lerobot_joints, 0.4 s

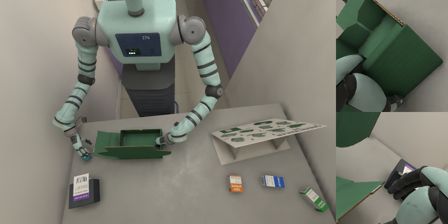R joints 6 26 8 98 72 -71 5, 473 -311 893, 14 31 -94, 96 20 21, 52, tips 13 7 104, 18 71 105, 3 72 105. L joints 34 31 -48 84 86 -65 -31, 427 79 814, 5 2 -100, -10 99 2, 4, tips 11 -34 102, 14 -49 103, 3 -51 103. Torso joints 340. Base. Camera 648 152 1713, -43 -4 -90, -1 100 -4
{"right_j1.pos": 6.3, "right_j2.pos": 25.7, "right_j3.pos": 8.1, "right_j4.pos": 97.8, "right_j5.pos": 71.9, "right_j6.pos": -70.6, "right_j7.pos": 5.3, "right_grip.pos": 65, "right_thumb_x.pos": 12.5, "right_thumb_y.pos": 6.9, "right_thumb_z.pos": 104.4, "right_index_x.pos": 17.5, "right_index_y.pos": 71.5, "right_index_z.pos": 105.5, "right_middle_x.pos": 3.5, "right_middle_y.pos": 71.7, "right_middle_z.pos": 105.4, "left_j1.pos": 33.7, "left_j2.pos": 31.1, "left_j3.pos": -48.3, "left_j4.pos": 84.1, "left_j5.pos": 85.9, "left_j6.pos": -64.9, "left_j7.pos": -31.3, "left_grip.pos": 4, "left_thumb_x.pos": 11.0, "left_thumb_y.pos": -33.7, "left_thumb_z.pos": 101.6, "left_index_x.pos": 14.0, "left_index_y.pos": -49.3, "left_index_z.pos": 103.0, "left_middle_x.pos": 2.7, "left_middle_y.pos": -50.6, "left_middle_z.pos": 103.5, "t1.pos": 339.7, "forward.pos": 0.0, "left.pos": 0.0, "turn_left.pos": 0.0}

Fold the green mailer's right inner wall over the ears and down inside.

{"right_j1.pos": -1.3, "right_j2.pos": 13.0, "right_j3.pos": 9.9, "right_j4.pos": 90.9, "right_j5.pos": 83.9, "right_j6.pos": -52.6, "right_j7.pos": -20.9, "right_grip.pos": 65, "right_thumb_x.pos": 12.6, "right_thumb_y.pos": 6.9, "right_thumb_z.pos": 104.5, "right_index_x.pos": 17.5, "right_index_y.pos": 71.0, "right_index_z.pos": 105.6, "right_middle_x.pos": 3.2, "right_middle_y.pos": 71.5, "right_middle_z.pos": 105.4, "left_j1.pos": 33.2, "left_j2.pos": 30.2, "left_j3.pos": -48.1, "left_j4.pos": 82.1, "left_j5.pos": 86.0, "left_j6.pos": -63.5, "left_j7.pos": -33.7, "left_grip.pos": 1, "left_thumb_x.pos": 16.4, "left_thumb_y.pos": -57.5, "left_thumb_z.pos": 89.5, "left_index_x.pos": 16.5, "left_index_y.pos": -33.4, "left_index_z.pos": 95.6, "left_middle_x.pos": 3.8, "left_middle_y.pos": -39.8, "left_middle_z.pos": 97.8, "t1.pos": 340.4, "forward.pos": 0.0, "left.pos": 0.1, "turn_left.pos": 0.0}
